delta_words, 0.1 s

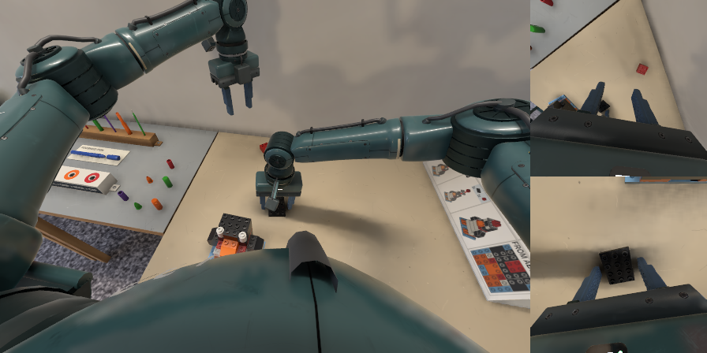R 33 484 303, 0 100 0, -100 0 0, 65. L -70 289 495, 2 100 -1, 80 -1 59, 49. Base. Head 10 50. Camera 499, 0 76 64, 100 0 0

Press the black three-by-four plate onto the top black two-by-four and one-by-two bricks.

R tipaway 0 close 40 L right 0 B500500500
